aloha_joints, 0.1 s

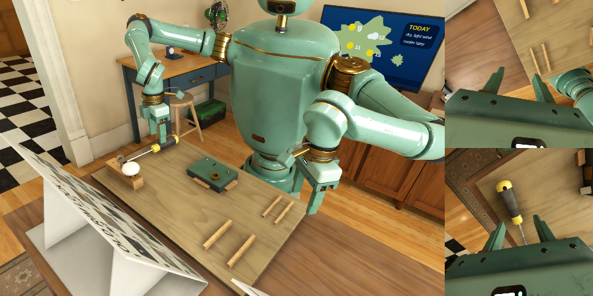R joints 121 45 -116 112 -107 88 -130, 462 -206 81, 0 1 -100, 23 97 1, 59. L joints 86 59 -62 109 136 -133 -121, 469 310 128, 1 -1 -100, -61 -79 0, 59. Torso joints 232. Base. Camera 938 426 551, -66 -50 -56, -62 78 4
[1.502, 1.034, -1.086, 1.902, 2.379, -2.327, -2.113, 0.54, 2.119, 0.779, -2.022, 1.954, -1.861, 1.534, -2.264, 0.54, 0.232, 0.000, 0.000, 0.000]

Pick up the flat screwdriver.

[1.503, 1.034, -1.087, 1.902, 2.379, -2.328, -2.113, 0.54, 2.109, 0.782, -2.041, 1.945, -1.867, 1.521, -2.354, 0.54, 0.232, 0.000, 0.000, 0.000]
